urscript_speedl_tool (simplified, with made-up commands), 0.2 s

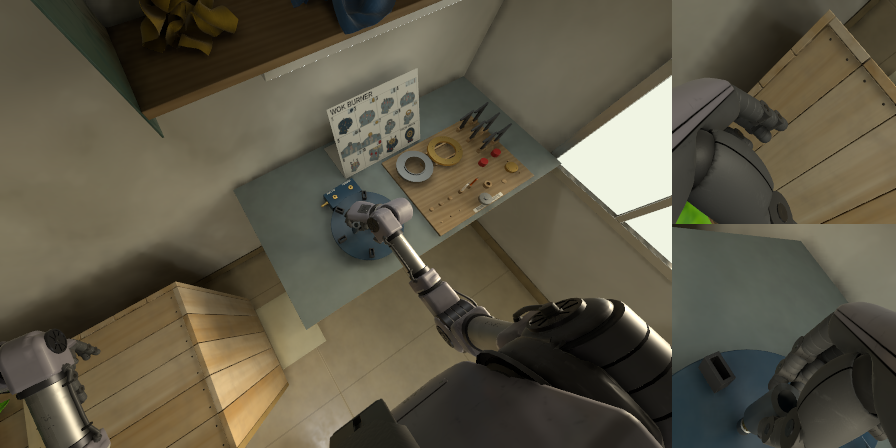R 73 834 317, 0 100 -1, -88 0 48, 19, tips 16 28 125, 22 63 126, 5 63 125, -12 42 56, -28 40 51. L -577 651 -118, 10 81 -57, 56 -52 -65, 96, tips 15 12 123, 26 -105 124, 5 -106 125, -16 -106 122, -40 -102 103. Base. Camera 943, 0 93 36, 100 0 0

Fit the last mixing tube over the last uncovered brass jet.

right: speedl(in_tool([0.000, 0.000, 0.000, 0.02, 0.04, 0.00]), a=5)
right: rq_move(242)
right: set_thumb([0.000, 0.000, 0.000])
right: set_index([0.000, 0.000, 0.000])
right: set_middle([0.000, 0.000, 0.000])
right: set_ring([0.000, 0.000, 0.000])
right: set_little([0.000, 0.000, 0.000])
left: speedl(in_tool([0.000, 0.000, 0.000, 0.00, 0.00, 0.00]), a=5)
left: rq_move(0)
left: set_thumb([0.000, 0.000, 0.000])
left: set_index([0.000, 0.000, 0.000])
left: set_middle([0.000, 0.000, 0.000])
left: set_ring([0.000, 0.000, 0.000])
left: set_little([0.000, 0.000, 0.000])
set_base([0.000, 0.000, 0.00])
